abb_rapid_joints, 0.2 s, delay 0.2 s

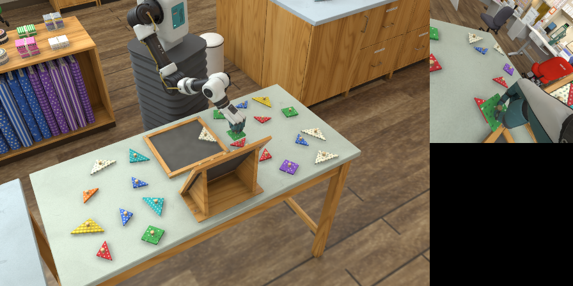R joints 31 3 89 8 -83 -7, 588 -236 87, 0 0 -100, 99 13 0, 2, tips 15 33 124, 16 57 126, 7 44 66, -10 41 59, -21 41 53. Torso joints 403. Base. Camera 1312 -1281 1182, -46 57 -68, 79 61 -2
MoveAbsJ [30.7,3.2,89.4,7.7,-82.9,-6.7], vmax, fine, tool0;
g_MoveTo 2.4;
Set_thumb [15.2,33.2,124.3];
Set_index [16.0,57.4,125.8];
Set_middle [6.7,43.9,66.0];
Set_ring [-9.7,41.1,59.3];
Set_little [-21.3,41.1,53.3];
Set_torso [403.4];
Set_base [0.0,0.0,0.0];

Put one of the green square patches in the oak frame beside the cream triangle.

MoveAbsJ [21.7,17.0,98.6,20.2,-82.4,-3.0], vmax, fine, tool0;
g_MoveTo 0.1;
Set_thumb [15.3,39.9,122.8];
Set_index [16.9,51.9,124.2];
Set_middle [6.6,43.8,65.8];
Set_ring [-9.8,40.7,60.0];
Set_little [-21.0,41.1,53.1];
